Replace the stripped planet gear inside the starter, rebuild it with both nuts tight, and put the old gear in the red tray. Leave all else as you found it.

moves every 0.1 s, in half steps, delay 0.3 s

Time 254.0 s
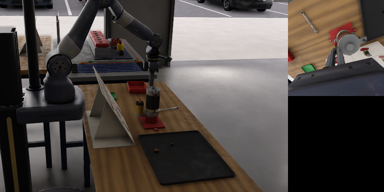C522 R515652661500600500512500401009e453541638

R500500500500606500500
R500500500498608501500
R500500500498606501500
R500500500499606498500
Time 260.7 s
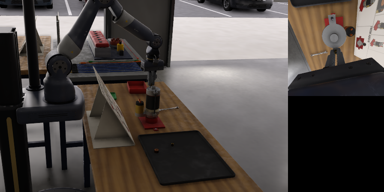C522 R515652661499600500406499467009e453541638

R502498499500608500500
R502498499500606500500
R502498499499608498500
R502498499499606498500
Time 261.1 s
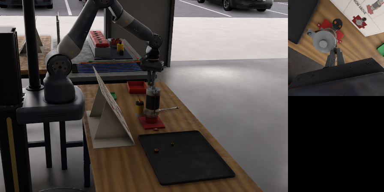C522 R515652661500600500410500544009e453541638

R502498499500608500500
R502498499500608500500
R502498499499608498500
R502498499499608498500
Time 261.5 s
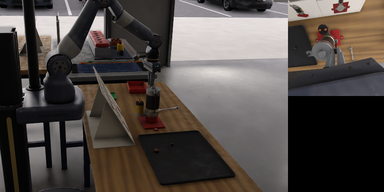C522 R515652661500600500470500595009e452541638

R502498499499608498500
R502498499500608500500
R502498499500608500500
R502500499497606499500
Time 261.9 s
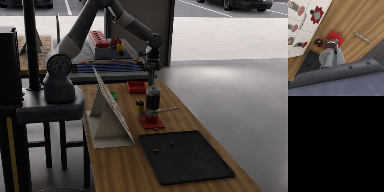C522 R515652661500600500539500592009e453541638

R501498497497608499500
R501498497499608498500
R501498497499608498500
R501498497500608500500
